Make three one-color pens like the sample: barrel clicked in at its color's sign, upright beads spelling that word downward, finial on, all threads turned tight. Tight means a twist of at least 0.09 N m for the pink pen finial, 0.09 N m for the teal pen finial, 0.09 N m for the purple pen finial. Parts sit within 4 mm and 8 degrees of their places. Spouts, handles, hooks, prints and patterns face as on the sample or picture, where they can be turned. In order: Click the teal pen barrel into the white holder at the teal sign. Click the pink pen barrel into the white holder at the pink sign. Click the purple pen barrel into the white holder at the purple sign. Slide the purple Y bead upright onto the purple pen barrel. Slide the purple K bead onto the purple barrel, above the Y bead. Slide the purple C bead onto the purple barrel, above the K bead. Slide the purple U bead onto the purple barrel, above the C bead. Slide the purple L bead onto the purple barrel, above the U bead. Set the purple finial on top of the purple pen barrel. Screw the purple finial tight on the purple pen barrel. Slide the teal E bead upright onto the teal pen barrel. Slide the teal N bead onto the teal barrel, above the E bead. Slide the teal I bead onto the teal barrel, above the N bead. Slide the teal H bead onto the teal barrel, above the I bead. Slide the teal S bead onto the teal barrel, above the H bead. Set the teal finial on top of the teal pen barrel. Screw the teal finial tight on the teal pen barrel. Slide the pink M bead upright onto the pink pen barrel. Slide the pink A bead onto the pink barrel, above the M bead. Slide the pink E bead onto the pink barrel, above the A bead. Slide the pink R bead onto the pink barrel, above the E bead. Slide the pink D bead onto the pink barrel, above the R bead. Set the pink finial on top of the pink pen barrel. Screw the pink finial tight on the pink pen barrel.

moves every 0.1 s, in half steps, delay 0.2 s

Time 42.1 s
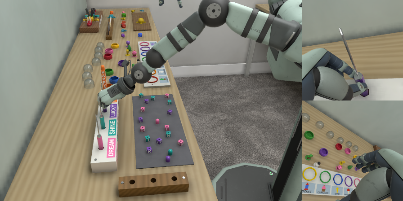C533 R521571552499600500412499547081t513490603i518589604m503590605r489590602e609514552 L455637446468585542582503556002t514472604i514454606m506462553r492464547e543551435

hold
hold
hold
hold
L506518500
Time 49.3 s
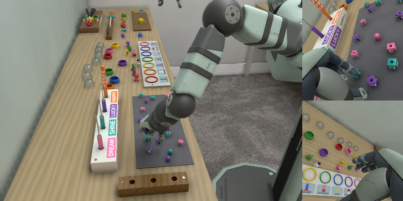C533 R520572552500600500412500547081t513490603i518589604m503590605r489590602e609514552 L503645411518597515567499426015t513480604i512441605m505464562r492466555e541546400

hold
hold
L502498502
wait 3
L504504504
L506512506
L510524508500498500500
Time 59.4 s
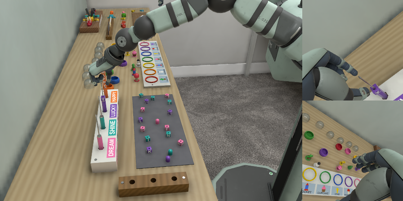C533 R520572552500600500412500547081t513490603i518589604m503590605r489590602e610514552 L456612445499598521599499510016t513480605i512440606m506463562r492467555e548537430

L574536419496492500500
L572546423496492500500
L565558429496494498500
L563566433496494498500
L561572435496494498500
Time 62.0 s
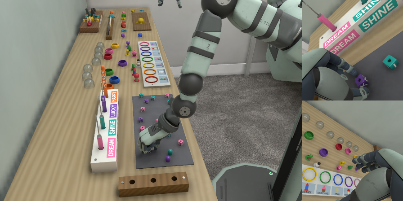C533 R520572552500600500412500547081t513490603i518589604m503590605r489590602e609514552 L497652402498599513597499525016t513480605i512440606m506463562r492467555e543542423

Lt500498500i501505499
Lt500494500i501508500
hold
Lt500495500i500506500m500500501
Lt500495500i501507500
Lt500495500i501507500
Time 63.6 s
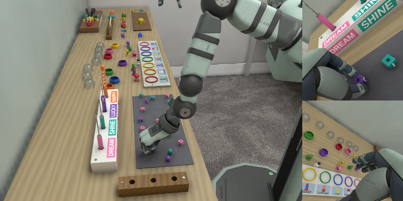C533 R520572552500600500412500547081t513490603i518589604m503590605r489590602e609514552 L497652402498599513597499526004t512473605i514451606m506463558r492466552e543542423

L492450510
L481432523500502500500
L464422538500504500500r500499499
L454424552500506500500
L447424556500506500500
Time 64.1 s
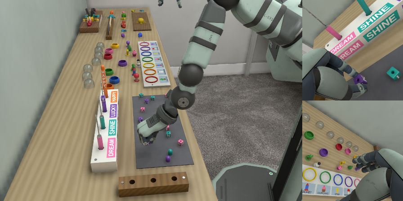C533 R520572552500600500412500547081t513490603i518589604m503590605r489590602e609514552 L495643405498599513597499525004t512473605i514451606m506463554r492466549e547535425

L447424558500508500500
L447424558500508500500
L447424556500506500500
L445426558500506500500
L445432559500506500500
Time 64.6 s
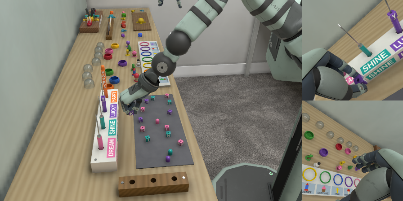C533 R520572552500600500412500547081t513490603i518589604m503590605r489590602e609514552 L481624419499599512598499519004t512473605i514451606m506463554r492465549e555527431

L439446565502506500500
L435464571502508500500
L435486569
L441500561500504502500
L458504544500504502500t503491497i501509497m500499500r500499499
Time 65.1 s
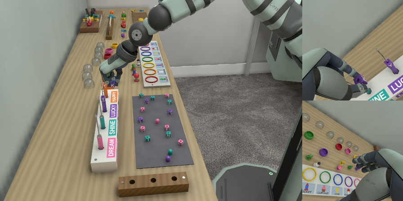C533 R520572552499600500412500547081t513490603i518589604m503590605r489590602e609514552 L465608436500599513599498513004t512473605i514451606m506463554r492465549e554529432

L475502527
L491500512
L500498502
hold
Lt499491498
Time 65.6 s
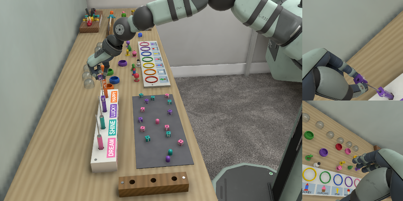C533 R520572552500600500412500547081t513490603i518589604m503590605r489590602e610514552 L455609447500599513599498511004t514473605i513451606m506462554r492464548e548538433

L502500498500502500500
L502502498500506500500
L502504498500508500500
L502506498500510500500
L504510498500508500500
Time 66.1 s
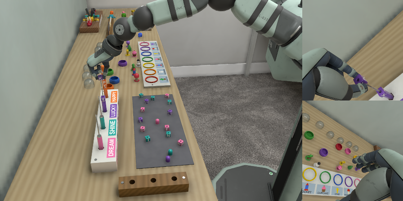C533 R520572552500600500412500547081t513490603i518589604m503590605r489590602e609514552 L455609447500599513600499509004t513474605i513451606m506462554r492464548e548538433

L502518498
L502528498500502500500
L502548500
L504564498
L504560498
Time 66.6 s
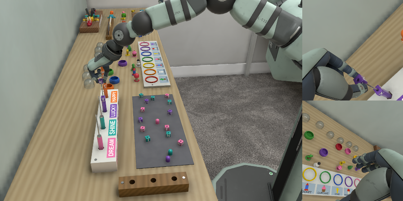C533 R520572552500600500412500547081t513490603i518589604m503590605r489590602e609514552 L455614447501599512600498503004t513473605i513451606m506462554r492464548e546541432

L502542498
L502524500
L502512498t500493498i501507498
Lt500498499i500502499
Lt500501500i500499500
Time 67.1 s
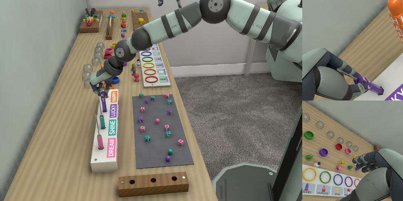C533 R520572552500600500412500547081t513490603i518589604m503590605r489590602e609514552 L455626447501599512600498503004t513473605i513451606m506462554r492464548e544547433

hold
Lt500501500i500499500
Lt500501500i500499500
Lt500503500i499497500
Lt500506500i499493500m500500502r500501502
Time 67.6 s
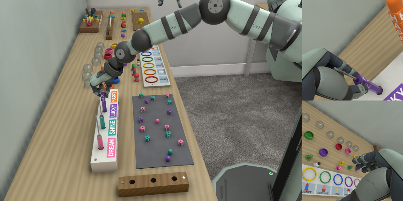C533 R520572552500600500412500547081t513490603i518589604m503590605r489590602e609514552 L455627447501599512600498503007t513475605i513449606m506462554r492464548e543548433

Lt500506500i500492500m500499503r500501504
Lt500503499i500494499m500501505r500501505
Lm500500503r500501505
Lt500499500r500501504
Lm500501504
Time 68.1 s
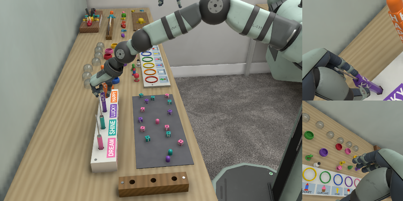C533 R520572552500600500412500547081t513490603i518589604m503590605r489590602e609514552 L455627447501599512600498503017t513481605i513442606m506462557r492465551e543548433

hold
Li500501500
hold
hold
L504486498
L504468498
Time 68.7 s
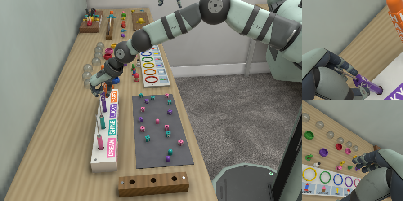C533 R520572552500600500412500547081t513490603i518589604m503590605r489590602e609514552 L455627447501599512600498503015t513480605i513441605m506464562r492466555e543548433

L502440498
L506422498
L518424501502506500500e520460501
L536444504502516500500
L556480505500526500500
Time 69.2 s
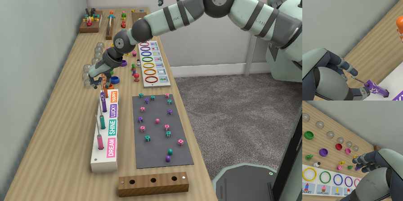C533 R520572552500600500412500547081t513490603i518589604m503590605r489590602e609514552 L455616447501599512600499503015t513480605i513441605m506464562r492466555e546541432

L572514505500534500500
L584540508500536500500
L590550508500536500500
L592558508500534500500e508486494
L592562508502532500500
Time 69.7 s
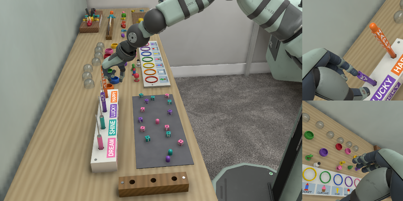C533 R520572552500600500412500547081t513490603i518589604m503590605r489590602e609514552 L470614448504599513598499480015t513480605i513441605m506464562r492466555e553531434

L592562508502530500500
L592564508500530498500
L590564510500532498500
L590564508500532500500e481516483
L584560508500528500500e479518477
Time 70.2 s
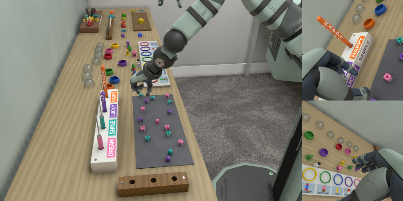C533 R520572552500600500412500547081t513490603i518589604m503590605r489590602e609514552 L494629451507599512588499453015t513480605i513441605m506464562r492466555e555529435

L576554506500526500500e479524487
L556538505500520500500
L536522504500512500500
L518510501
hold
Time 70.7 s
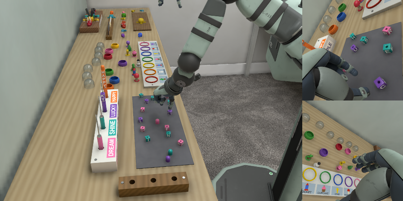C533 R520572552500600500412500547081t513490603i518589604m503590605r489590602e609514552 L514644453510599510574499433015t513480605i513441605m506464562r492466555e550534432

hold
hold
hold
L504506502
L506514506500498498500
L506524508
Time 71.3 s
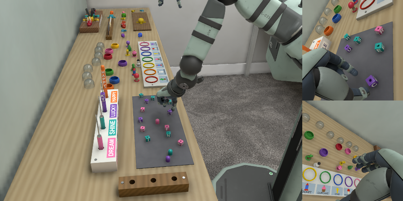C533 R520572552500600500412500547081t513490603i518589604m503590605r489590602e609514552 L516645453510599510573499431015t513480605i513441605m506464562r492466555e550535432

L506528508
L508526506500498500500
L506518502
L504510500
hold
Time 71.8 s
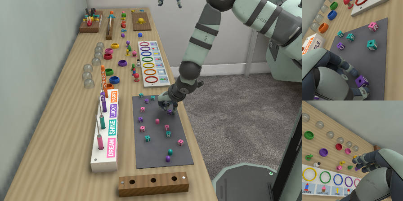C533 R520572552500600500412500547081t513490603i518589604m503590605r489590602e609514552 L517651455511599510574498432015t513480605i513441605m506464562r492466555e548539434

hold
Lt500497500i500501500
Lt500494500i500504500
hold
Lt500494499i500504500
Lt499494499i500504500
Lt499495500i500504500
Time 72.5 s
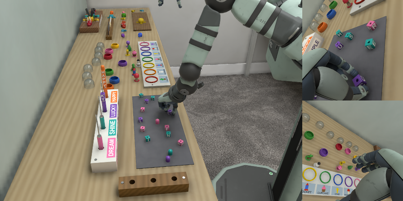C533 R520572552500600500412500547081t513490603i518589604m503590605r489590602e609514552 L517652455511599510574498432010t513476605i513444605m506464562r492466555e547540434

Li500504500
Lt500500499i500502500
Lt501496498i501506498m500500498r500500499
Lt501494498i501507498m500500497r500500497
Lt501492498i501507498
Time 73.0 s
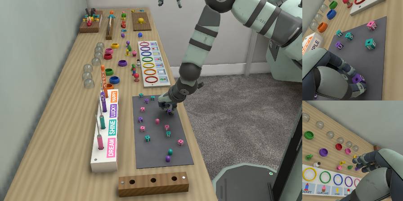C533 R520572552500600500412500547081t513490603i518589604m503590605r489590602e609514552 L517652455511599510574498432004t512472605i513447606m506464562r492466555e547540434

Lm500500497
Lm500500497r500500498
Li501507498r500500498
Lm500500497r500500498
L502496498
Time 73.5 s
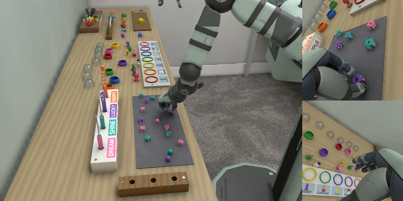C533 R520572552500600500412500547081t513490603i518589604m503590605r489590602e609514552 L517652455511599510574498432003t513471604i513448605m506463558r492466552e547540434

L502484498m500500498r500499498
L498470498
L482450495500494500500m500499498
L464434492500486500500
L438426491500476500500
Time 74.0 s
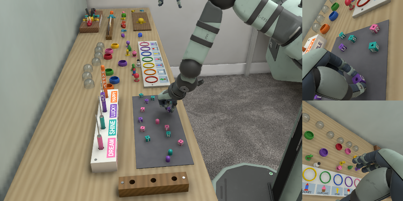C533 R520572552500600500412500547081t513490603i518589604m503590605r489590602e609514552 L517648455511599510574498433003t513471604i513448605m506463555r492465549e549538434

L420428488500470500500
L413430486500466500500
L411430486500466500500
L413430486500466500500
L413430486500466500500
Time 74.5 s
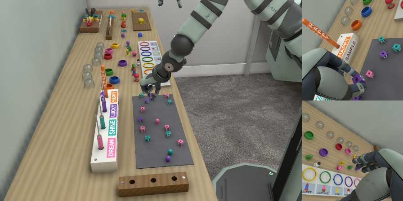C533 R520572552500600500412500547081t513490603i518589604m503590605r489590602e609514552 L498630453508599512588498453003t513471604i513448605m506462554r492465549e555528433

L415430486500466502500
L412432488500466502500
L412444488500464500500
L412458488500462500500
L420478488500464500500
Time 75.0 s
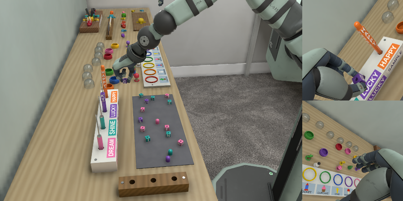C533 R520572552499600500412500547081t513490603i518589604m503590605r489590602e609514552 L474613450504599513598498482003t513471604i513448605m506462554r492465549e556526431

L432492489500468502500
L454502492500476502500
L474502495500484502500
L490500498
hold
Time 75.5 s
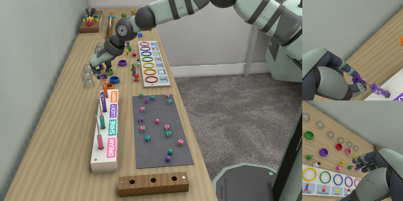C533 R520572552500600500412500547081t513490603i518589604m503590605r489590602e609514552 L456610448501599514600498510003t513471604i513448605m506462554r492465549e549536431

L502498498
hold
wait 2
L504502498500496500500
L504504498500494500500
L504510500
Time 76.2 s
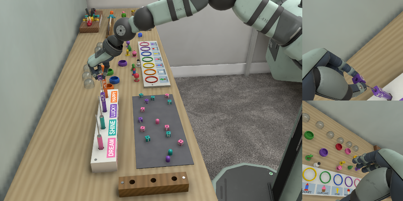C533 R520572552500600500412500547081t513490603i518589604m503590605r489590602e609514552 L455610447500599513599498511003t513471604i513448605m506462554r492465549e548538431

L504520498500498500500
L502538498
L502550498
L502548498
L502538498
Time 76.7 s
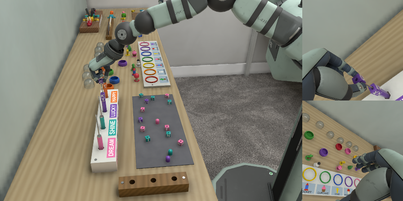C533 R520572552500600500412500547081t513490603i518589604m503590605r489590602e609514552 L455614447500599513599498515003t513471604i513448605m506462554r492465549e547540432

L504524498
L504512498t501495499i501505499r500499500
Lt500498500i500502500
Lt500501500i500499500r500501500
Lr500501500
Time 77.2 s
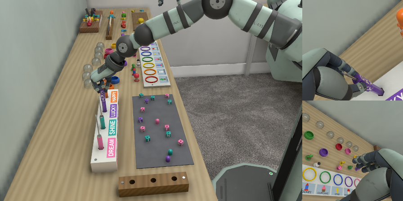C533 R520572552500600500412500547081t513490603i518589604m503590605r489590602e609514552 L455623447500599513599498515004t513471604i513448605m506462554r492465549e545544433

Lt500501500i500499500
Lt500501500i500499500
Lt500503500i500497500
L502498498t500506500i500495500m500500502r500500502
Lt500506500m500499503r500500504
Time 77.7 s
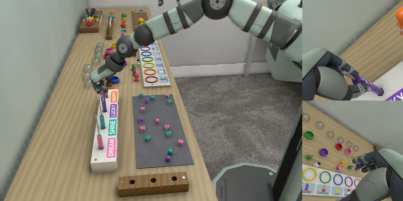C533 R520572552500600500412500547081t513490603i518589604m503590605r489590602e609514552 L455624447500599513599498515006t513473604i513446606m506462554r492466549e545544433

Lm499500505r500501505
Lm499500505r500500504
Lt500501500r500500503
Lm500500502
Lm500500502
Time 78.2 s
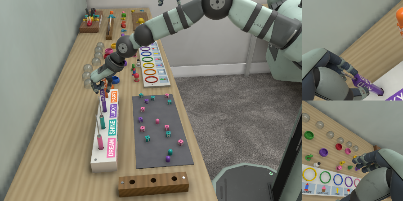C533 R520572552500600500412500547081t513490603i518589604m503590605r489590602e609514552 L455623447500599513599498515015t512479604i513441606m505463559r492466554e545544433

Lr500500501
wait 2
L502486498m500501501
L502470498
L502444498
L508430500500502500500
L523440513500510500500
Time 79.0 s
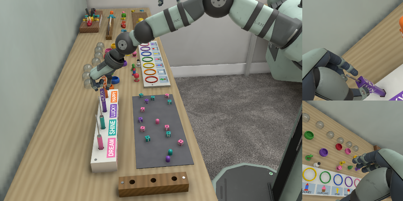C533 R520572552500600500412500547081t513490603i518589604m503590605r489590602e609514552 L455620447500599513599498515015t512480604i513441606m505463562r492466556e545543432

L543468526500520500500e525466515
L558502539500528500500e525474521
L566528545500534500500
L566548545500536500500
L562560541500538500500e500504508
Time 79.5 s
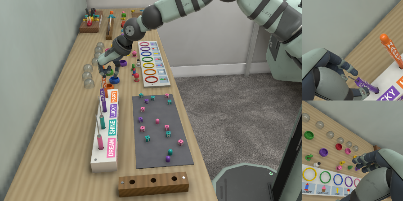C533 R520572552500600500412500547081t513490603i518589604m503590605r489590602e609514552 L464611453502599513600498499015t512480604i513441606m505464562r492466556e552533435

L560570539500538500500e490514500
L558576537500536500500e484522499
L558578537500536500500e478528493
L558576537500536500500e476534495
L554572535500534500500
